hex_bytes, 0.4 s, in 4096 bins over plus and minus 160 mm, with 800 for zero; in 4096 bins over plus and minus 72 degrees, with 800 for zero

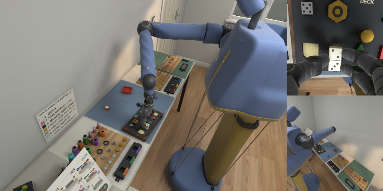R 92 1002 913, 0 100 0, 50 0 87, 20, tips 0 -22 177, 15 21 178, -15 21 178. Base. Camera 1901, 5 63 77, 100 -7 0

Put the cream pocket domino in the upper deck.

7FE7EF8A3800800800F6D800800800800800800800800800800800800
